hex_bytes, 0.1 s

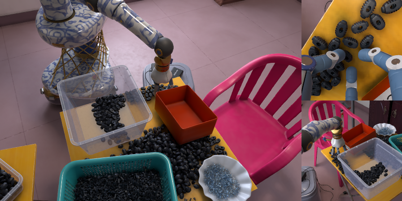R 76 803 687, 2 100 -1, 55 -1 -83, 24, tips 0 -20 147, 17 10 146, -18 10 146. Camera 827, 3 79 62, 100 -4 0

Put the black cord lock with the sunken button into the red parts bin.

7FA824805800800800D48800800800800800800800800800
